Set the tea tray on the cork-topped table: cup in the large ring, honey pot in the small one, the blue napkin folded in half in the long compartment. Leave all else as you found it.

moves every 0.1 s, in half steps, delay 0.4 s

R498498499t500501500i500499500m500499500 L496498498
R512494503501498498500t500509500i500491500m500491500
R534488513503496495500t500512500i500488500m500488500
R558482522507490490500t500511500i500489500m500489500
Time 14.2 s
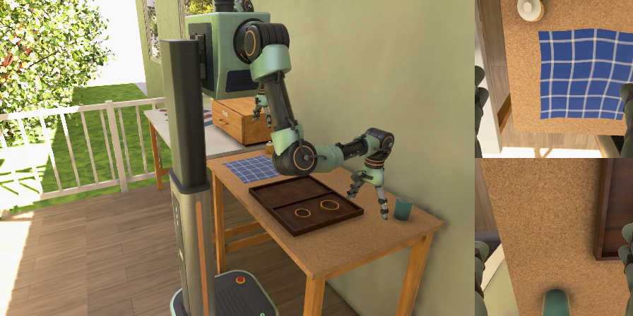C523 R608640477500600500458500591126t500425646i512574647m488574647e535581443 L530613643500600500541500409126t500575645i512426647m488426647e503480645

R579476530509486486500t500508499i500490499m500490499
R590472533510482483500t500506500i500489500m500489500
R596470536511480481500t500506500i500491500m500491500
R595478537511482481500t500506500i500495500m500495500
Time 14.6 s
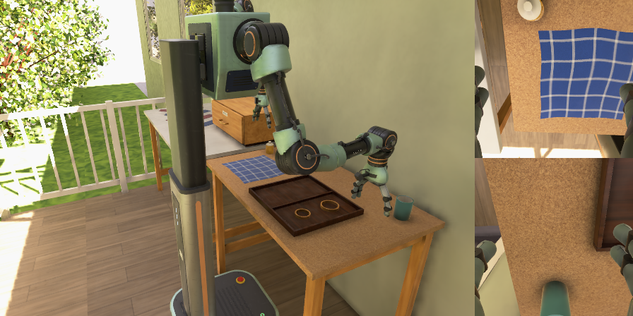C523 R615638480504600503455499589108t500437646i512562647m488562647e540581446 L530613643500600500541500409126t500575645i512426647m488426647e503480645

R591492536511484481500t500505500i500501500m500501500
R569512527509488486500t500503501i500495500m500495500
R537528515506492492500t500500499i500499500m500499500
R514528504503496495500t500501500
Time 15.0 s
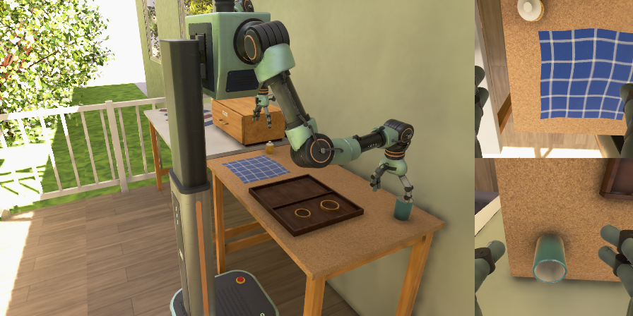C523 R636633488516598512443499582090t500444646i512551647m488551647e552578454 L530613643500600500541500409126t500575645i512426647m488426647e503480645

R500512500t500512500i500492500m500492500
Rt500501500i500500499m500500499
R496498498t500506500i500496500m500496500
Rt500496499i500504500m500504500
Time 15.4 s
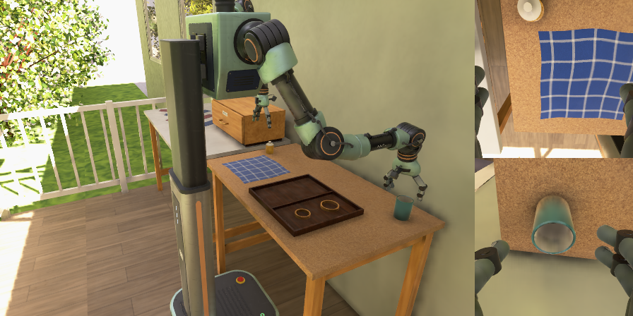C523 R646637492521596517438499578086t500446646i512549647m488549647e558576459 L530613643500600500541500409126t500575645i512426647m488426647e502480645

hold
hold
R499496497
hold
hold
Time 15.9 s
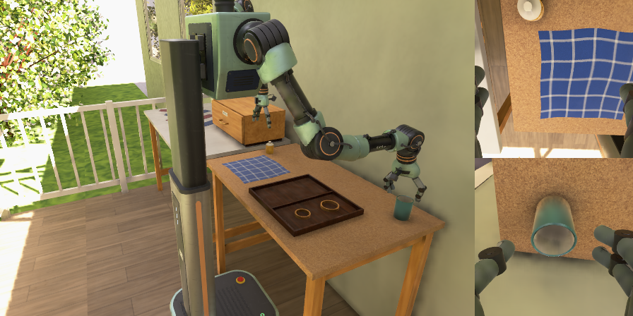C523 R646637492522596517438500578079t500451646i512548647m488548647e557576459 L530613643500600500541500409126t500575645i512426647m488426647e502480645

R498502499t500503500i500499500m500499500
R503520503t500511500i500491500m500491500
R507538508t500514500i500488500m500488500
R513550510t500510500i500488500m500488500
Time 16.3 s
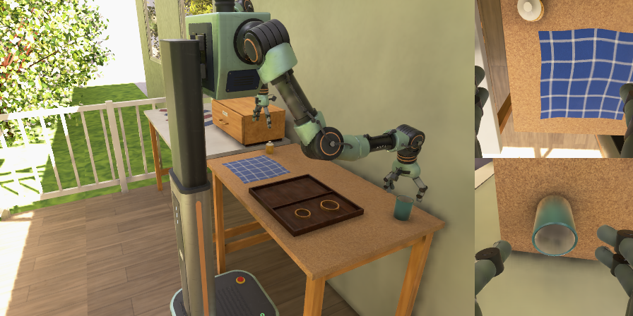C523 R647637492522596517438500578084t500449645i512549647m488549647e557576459 L530613643500600500541500409126t500575645i512426647m488426647e502480645

R515552511t500506500i500488500m500488500
R509544509t500511500i500488500m500488500
R506532507t500501500i500499500m500499500
R503516503t500503499i500500499m500499499
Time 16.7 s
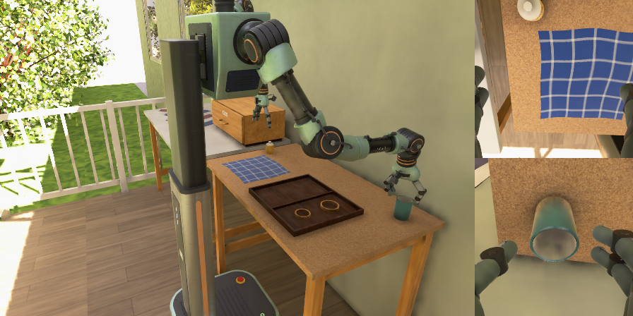C523 R648642493521596517438500578068t500458645i512543647m488543647e559576461 L530613643500600500541500409126t500575645i512426647m488426647e502480645

Rt500507498i500496498m500495498
Rt500512498i500492498m500491498 L499498497
Ri500492499
Rt500513498i500490499m500489499
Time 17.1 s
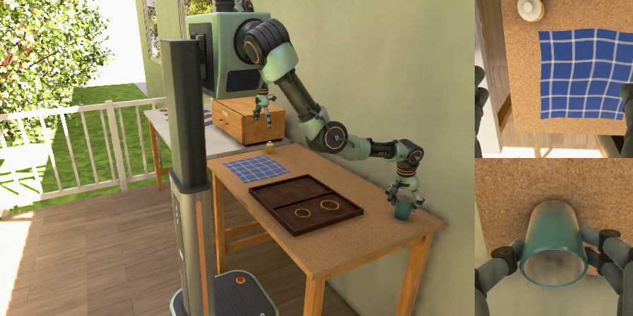C523 R650652495522596517438500578051t500465646i512532647m488534647e563574467 L530613643500600500541500409126t500575645i512426647m488426647e502480645

Ri500489499
R497494497m500488498
R497476497m500489498
R494454499
